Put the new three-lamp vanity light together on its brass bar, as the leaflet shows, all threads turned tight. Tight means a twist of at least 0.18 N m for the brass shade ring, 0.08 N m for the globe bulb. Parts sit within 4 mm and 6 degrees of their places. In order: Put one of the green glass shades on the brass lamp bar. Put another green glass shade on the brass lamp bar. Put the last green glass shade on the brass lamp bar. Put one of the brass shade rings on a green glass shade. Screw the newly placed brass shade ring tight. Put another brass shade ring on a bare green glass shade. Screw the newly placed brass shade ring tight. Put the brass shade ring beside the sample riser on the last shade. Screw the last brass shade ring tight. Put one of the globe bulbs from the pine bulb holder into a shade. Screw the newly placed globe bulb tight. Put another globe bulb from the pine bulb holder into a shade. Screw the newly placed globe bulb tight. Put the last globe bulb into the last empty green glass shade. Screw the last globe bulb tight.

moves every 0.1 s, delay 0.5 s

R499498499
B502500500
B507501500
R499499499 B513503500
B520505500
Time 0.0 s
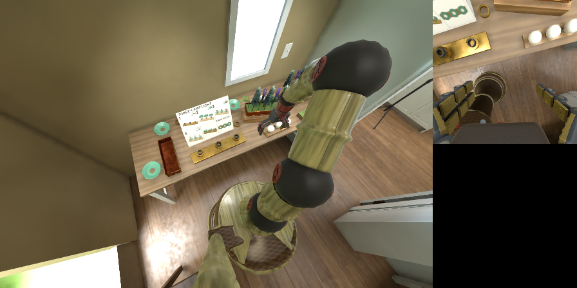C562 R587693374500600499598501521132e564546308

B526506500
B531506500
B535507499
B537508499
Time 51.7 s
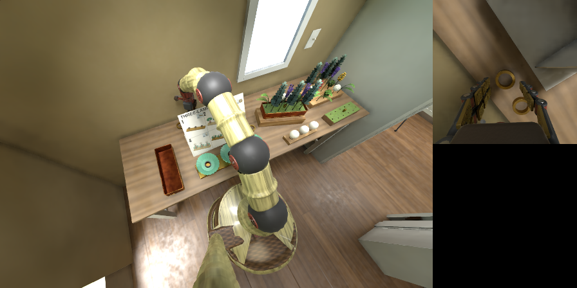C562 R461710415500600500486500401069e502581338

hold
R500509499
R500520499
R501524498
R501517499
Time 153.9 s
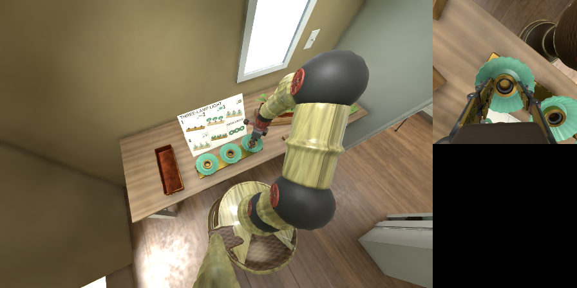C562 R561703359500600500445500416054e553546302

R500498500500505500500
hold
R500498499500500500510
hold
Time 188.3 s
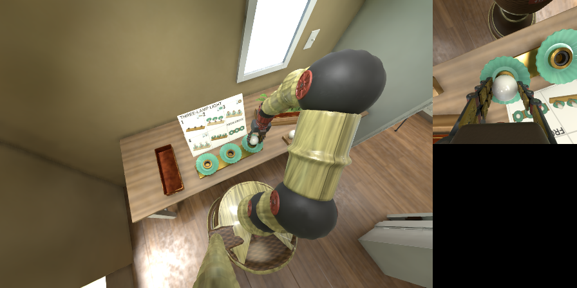C562 R561695359500600500400500491056e552543296

R500498499500455500500
R500499499500445499500
R500499499500444499500
R500499499500444500500
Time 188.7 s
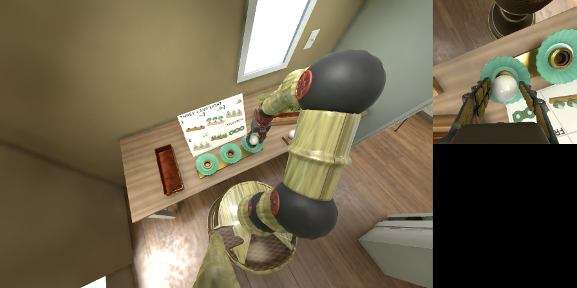C562 R561695359500600500400500491066e552543296

R500498499500443500500
R501498499500443500500
R501498499500444499500
R500499499500444499500
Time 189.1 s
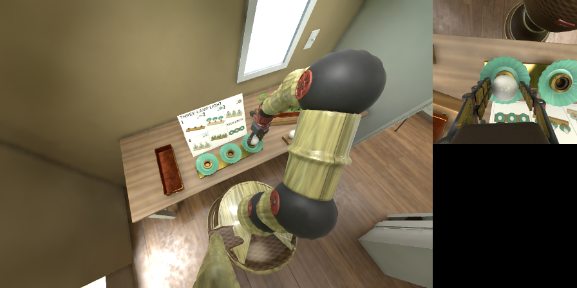C562 R561695359500600500420500440066e551543296

R500499499500443500500
R500499499500443500500
R500498499500444499500
R500498499500444499500
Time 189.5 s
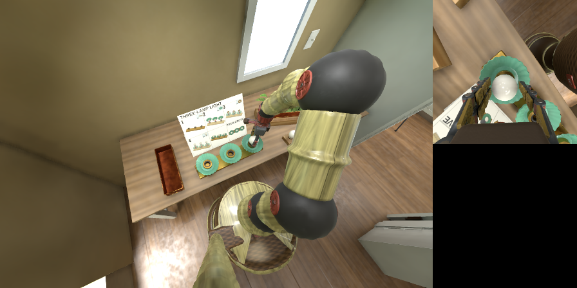C562 R561695359500600500490500400066e552543296

R500498499500444500500
R500499499500444500500
R501499499500444499500
R501499499500443499500
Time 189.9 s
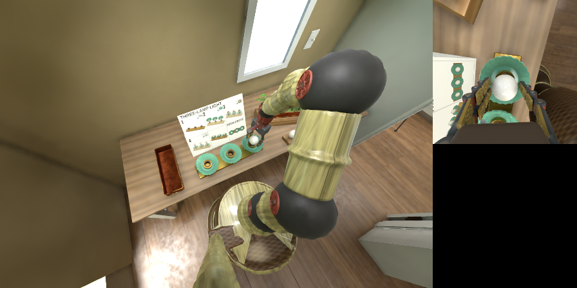C562 R561695359500600500567500426066e552543296

R500499500500443499500
R500499499500444499500
R500498499500444500500
R500498499500444500500
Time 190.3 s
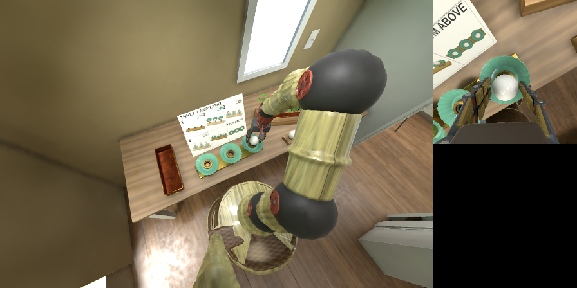C562 R561695359500600500600500498066e552543295

R500498499500444499500
R500499499500443499500
R500499499500443500500
R500499499500444500500
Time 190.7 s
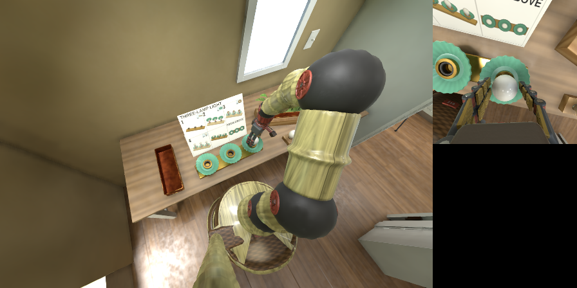C562 R561695359500600500569500573066e552543296

R500498499500444499500
R500498499500444499500
R500498499500449500500
R500499499500469500500
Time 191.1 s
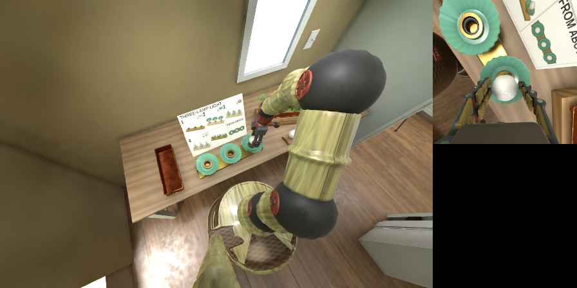C562 R561695359500600500493500600066e551543296

R500499499501489500500
hold
R500498499500500500487
hold
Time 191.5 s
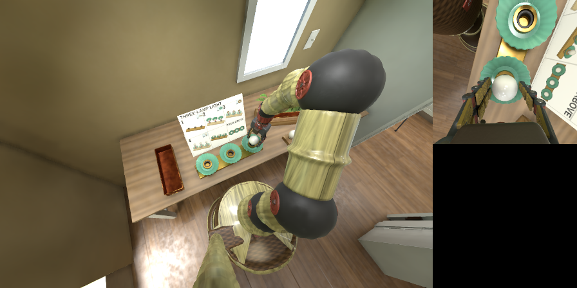C562 R561695359500600500422501562066e551543296

hold
hold
hold
hold
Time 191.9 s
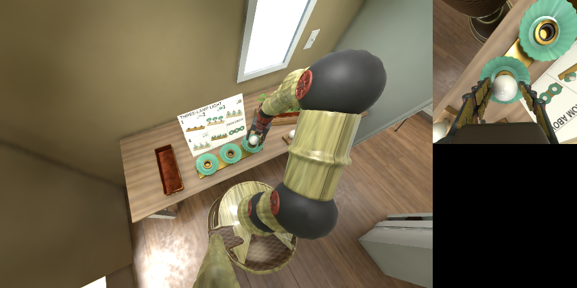C562 R561695359500600500408500538066e552543295

hold
hold
R500499499500505500496
R500499499500525501500
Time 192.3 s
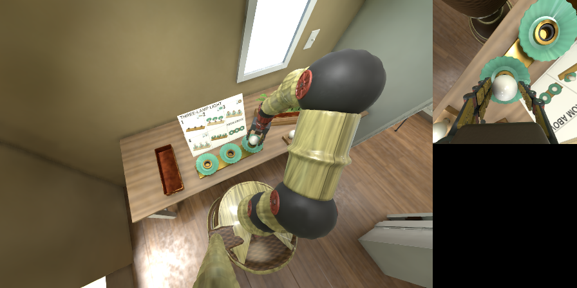C562 R561695359500600500408500538060e552543296

R500499499500546501500
R500499499500555501500
R500499499501556501500
R500499499501556501500
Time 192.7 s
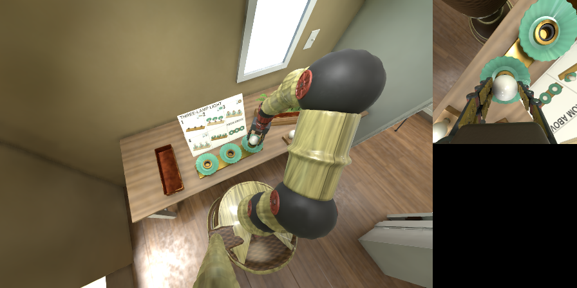C562 R561695359500600500408500539056e551543296

R500499499501557501500
R500499499501557501500
R500499499501556500500
R500499499501556500500
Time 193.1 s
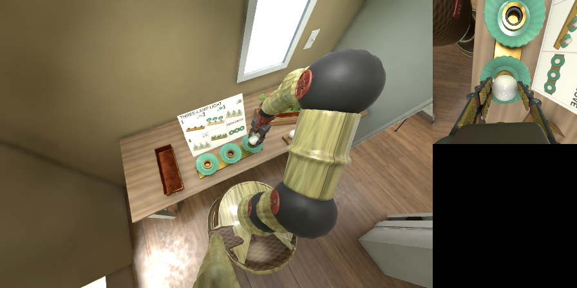C562 R561695359500600499450501587056e552543296

R500499499501557501500
R500499499501557501500
R500499499501556500500
R500499499500556500500
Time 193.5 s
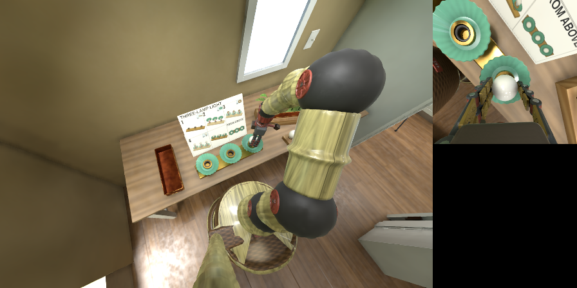C562 R561695359500600499530501595056e552543296

R500499499500557501500
R500499499500557501500
R500499499500556501500
R500499499501556501500
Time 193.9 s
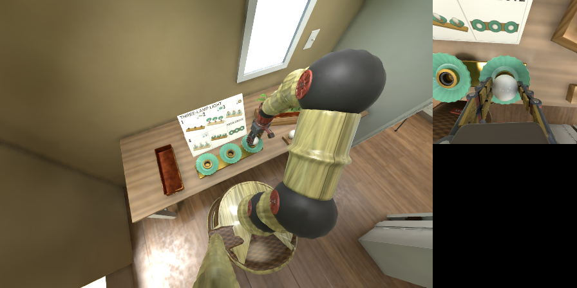C562 R561695359500600500591500542056e552543296

R500499499501557501500
R500499499501557501500
R500499499501556501500
R500499499501556501500
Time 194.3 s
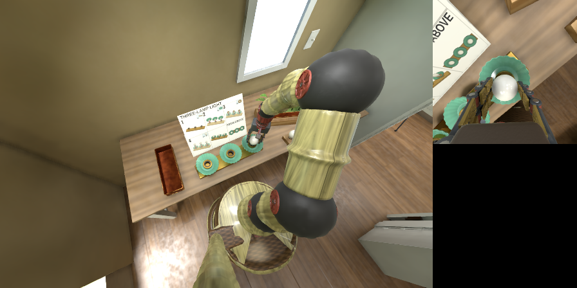C562 R561695359501600500592499462056e552543296

R500499499502557501500
R500499499502557501500
R500499499501556501500
R500499499501556500500
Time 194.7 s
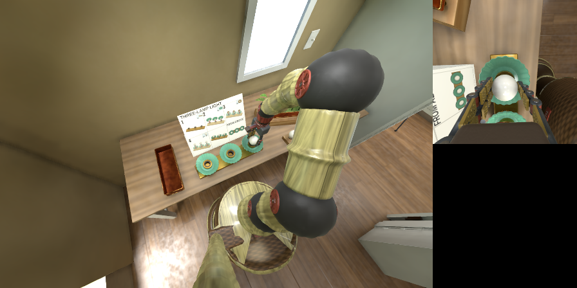C562 R561695359501600499534499406056e552543296

R500499499501556500500
R500499499500557500500
R500499499500551500500
R500499499500531500500
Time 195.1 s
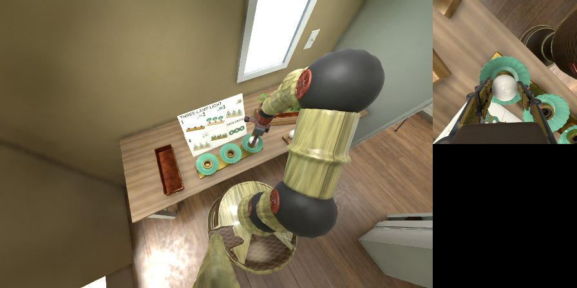C562 R561696359500600499454499411056e552543296

hold
R500499499500502500500
hold
hold
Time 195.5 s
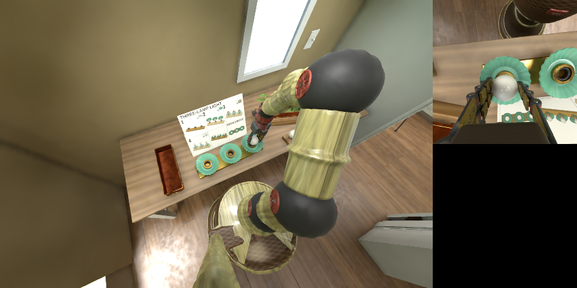C562 R561696359500600500404500474056e552543296

hold
hold
hold
R500499498
hold
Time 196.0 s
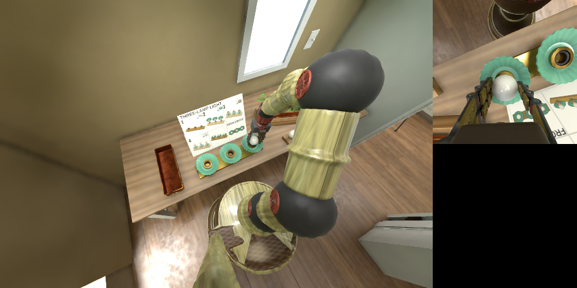C562 R561696359500600500400500491056e552543296

hold
R500499498500500500510
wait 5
R500498500500495500500
R500498500500476500500
R500499499500457500500
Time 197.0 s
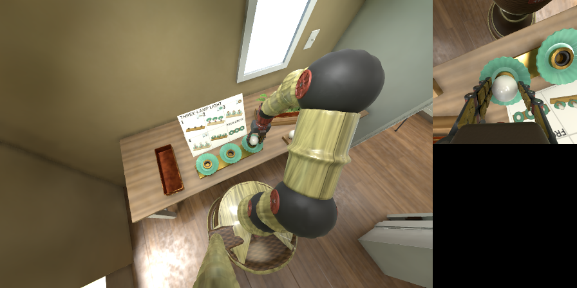C562 R561696358500600500400500491064e552543296

R500499499501448500500
R500499499501446499500
R500498499500446499500
R500498498499446499500
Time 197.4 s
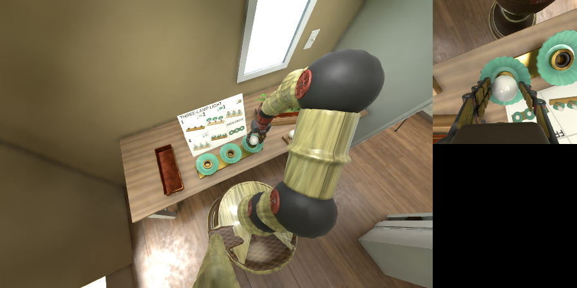C562 R561696359500600500401500485066e552543296

R500498499500446500500
R500499499500446500500
R501499499500447499500
R501499499500447499500
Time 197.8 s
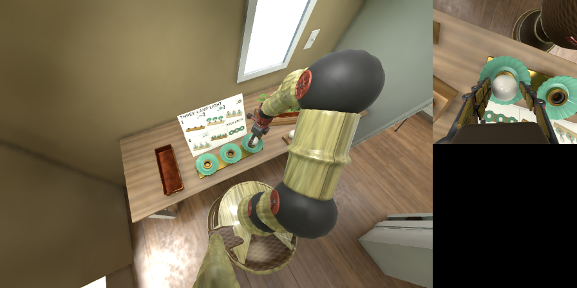C562 R561696359500600500438501421066e552543296

R500498499500446500500
R500498499500446500500
R500499499500446499500
R500499499500446499500
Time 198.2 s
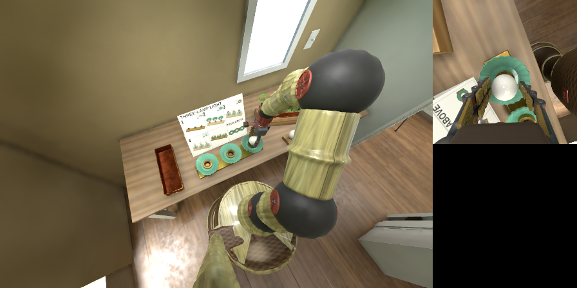C562 R561696359500600500513500401066e552543296

R500499499500447499500
R500498499500447499500
R500499499500446499500
R500499499500451500500
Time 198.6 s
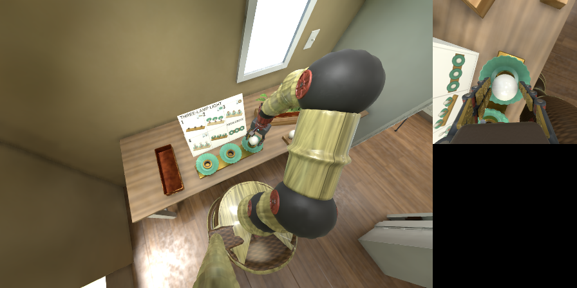C562 R561696359500600500579500439066e552543296

R500499499500470500500
hold
hold
R500498499500500500487
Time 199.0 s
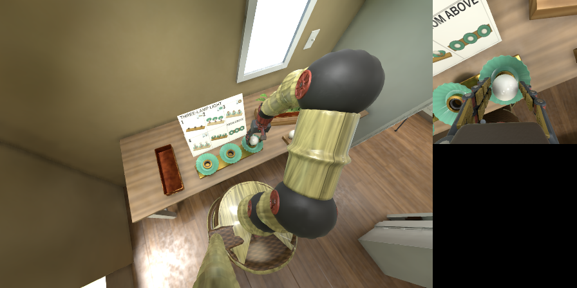C562 R561696359500600500599500513066e552543296

hold
hold
hold
hold
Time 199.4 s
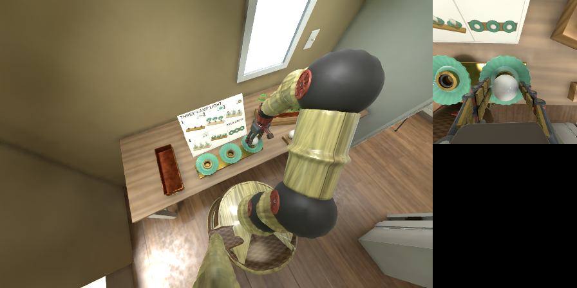C562 R561696359500600500588500548066e552543296

R500499498
R500499498500505500500
R500499498500524500496
R500499498500543501500
R500499498500552501500
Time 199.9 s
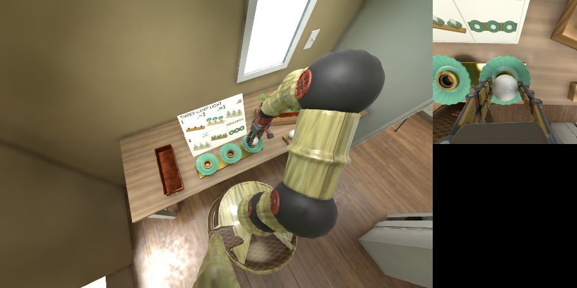C562 R561696359500600500588500548057e552543296

R500499498500553501500
R500499498500553501500
R499499498500553501500
R499499498500553502500
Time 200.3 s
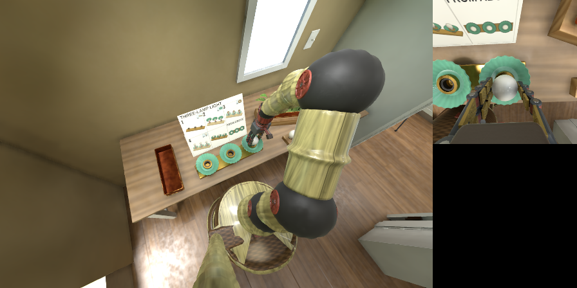C562 R561696359500600500594500535056e552543296

R499499498501553502500
R499499498501553501500
R499499498501553501500
R499499498501553501500
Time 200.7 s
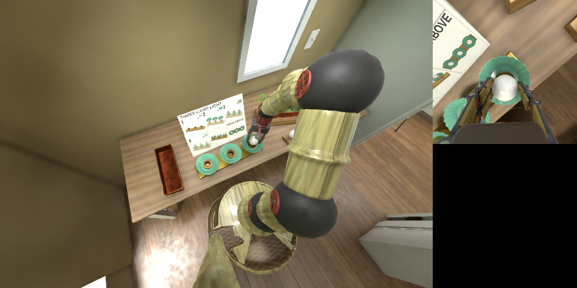C562 R561696359501600500592499461056e552543296

R499499498501553501500
R499499498501553501500
R499499498501552501500
R499499499501546500500
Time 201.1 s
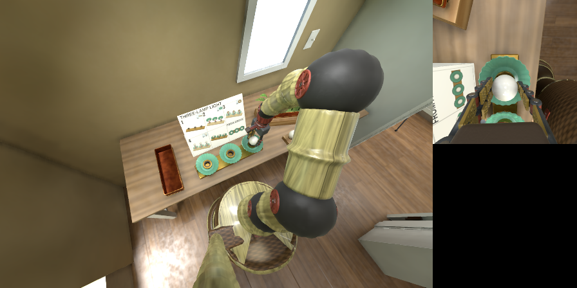C562 R561696358501600499538499408056e551543296

R499499499501538500500
R500499499501529500500
R500499499500522500500
R500499499500515500500
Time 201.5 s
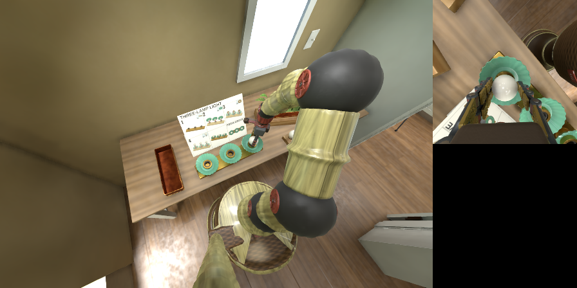C562 R561696358500600499463499407056e552543296

R499499499500510500500
R499499499500506500500
hold
hold
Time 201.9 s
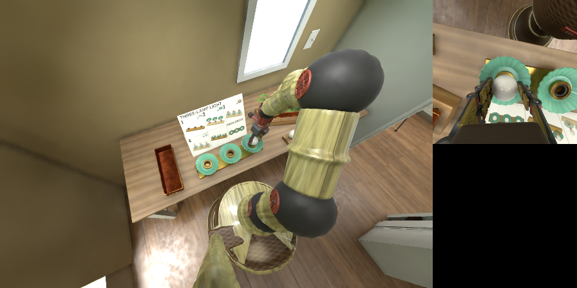C562 R561696359500600500419500442056e552543296

R500499499500500500510
hold
hold
hold
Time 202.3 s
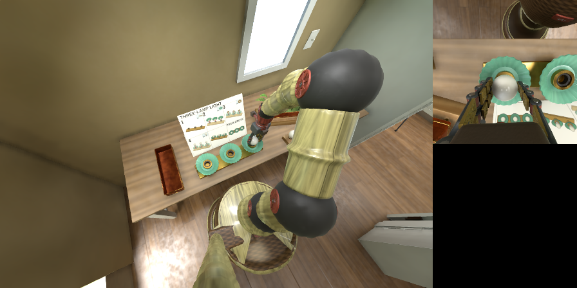C562 R561696359500600500410500456056e552543297

hold
R500498499
R500495499
R500482499
R503469499501499500500
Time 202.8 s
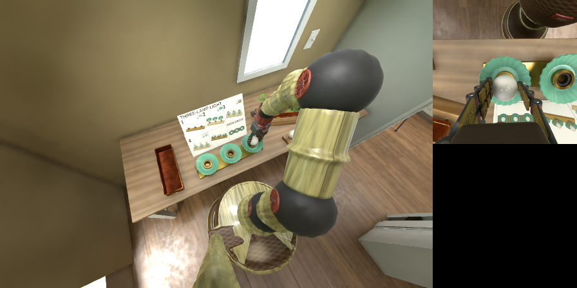C562 R561696359500600500410500456061e552543297

R517464500501493500500
R532469501500487500505
R545481503499483500500
R552493505499481499500
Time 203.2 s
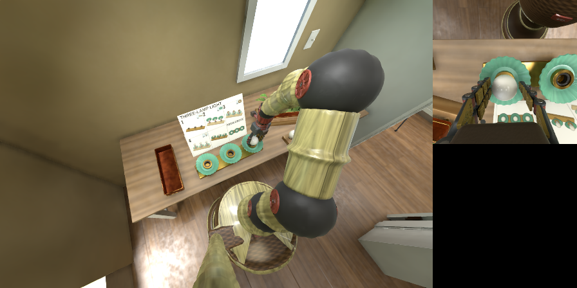C562 R561695358500600500410500456066e552543296

R554500505499481499500
R554502505500481499500
R554503506500480499500
R553503508500480498500
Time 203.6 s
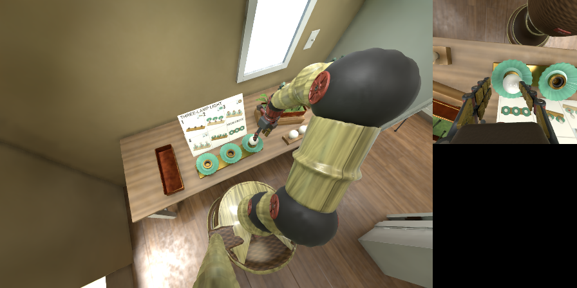C562 R570682360500600501417500445066e553538288

R552503511500481498500
R552504513500481498500
R551504516500481499500
R550503518500481499500
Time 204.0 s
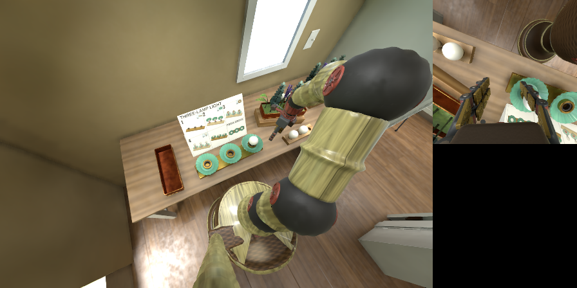C562 R592682361499600500435499424071e561540291

R548503520501480498500
R547503522501480498500
R546504523501481499500
R544507523500482499500
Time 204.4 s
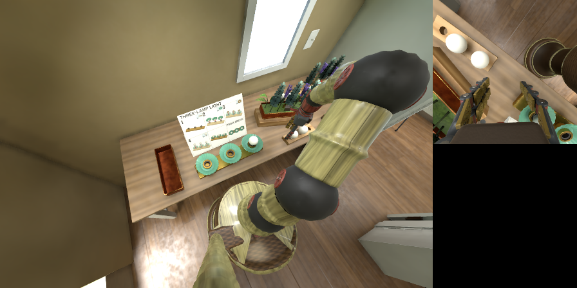C562 R614684367499600500459499409071e571545299

R539510521500483499500
R532513517501486498500
R521515511501491499500
R511515506501495499500
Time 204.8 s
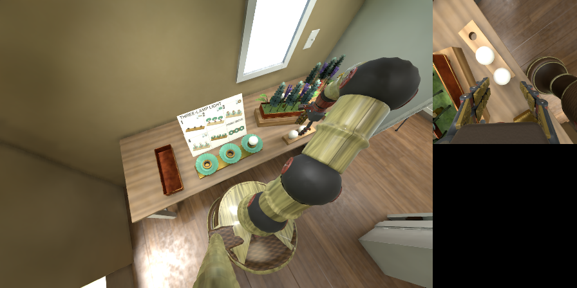C562 R634686376499600500487500401071e583553307

R504509502
hold
hold
hold
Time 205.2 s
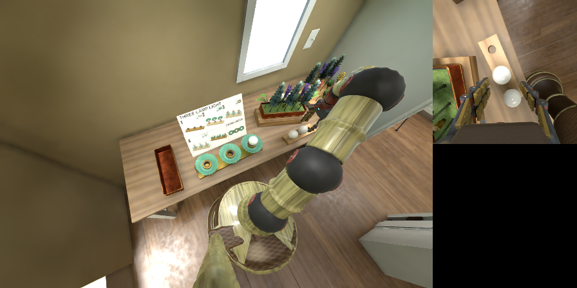C562 R649692384499600500509500400071e593563315

hold
hold
hold
hold
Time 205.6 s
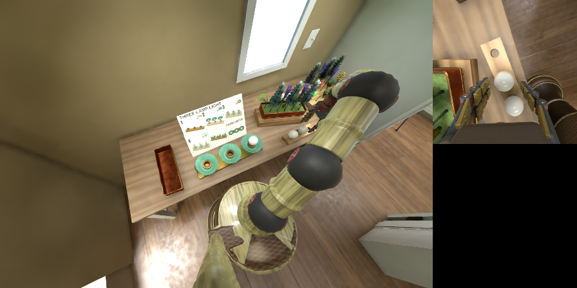C562 R651695385500600500512500401071e596567317

R498507499
R498516500
R498522501
R499520501
R498516499
R499512498
